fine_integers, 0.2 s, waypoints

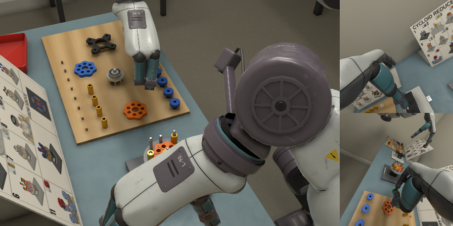R 605 -137 916, 2 7 -100, 23 97 7, 1, tips 25 41 133, 27 70 136, 9 55 83. L 734 276 1047, 0 0 -100, -100 0 0, 119, tips 22 14 152, 30 -130 154, 6 -130 154. Camera 824 529 1538, -27 -65 -72, -93 37 1
60503,-13710,91623,3644,31037,1074,145,2460,4066,13325,2725,7018,13551,851,5484,8338,73409,27602,104699,22207,-22218,18,11900,2155,1364,15191,2990,-12961,15360,581,-13013,15448

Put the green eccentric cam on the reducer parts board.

59589,-19694,88862,3039,31224,986,0,2566,4567,13126,2768,6622,13357,850,5481,8125,73428,27585,104705,22215,-22223,-13,11900,2155,1364,15191,2991,-12960,15360,581,-13011,15448
